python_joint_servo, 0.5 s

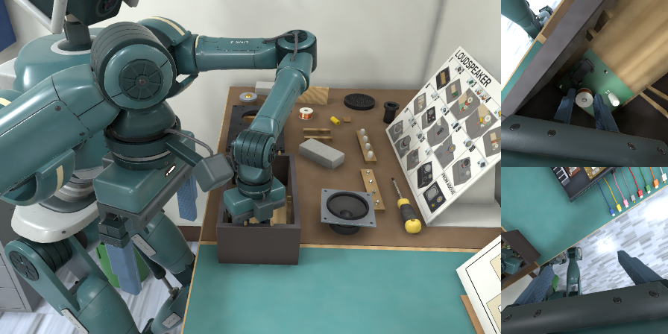R joints 123 63 -89 103 -66 115 -133, 382 -313 309, 0 0 -100, 0 -100 0, 110. L joints 96 15 -105 107 -89 76 -129, 371 -1 39, 1 0 -100, 64 77 0, 32. Torso joints 320. Base. Camera 606 -600 656, -31 76 -57, 93 38 0
right.servo_j([2.145, 1.092, -1.546, 1.806, -1.156, 2.014, -2.328])
right.gripper.move(0.110)
left.servo_j([1.673, 0.265, -1.826, 1.863, -1.546, 1.321, -2.248])
left.gripper.move(0.032)
torso.move(0.320)
base.move(0.000, 0.000, 0.000)

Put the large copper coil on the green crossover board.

left.servo_j([1.759, 0.283, -1.736, 1.875, -1.435, 1.408, -2.265])
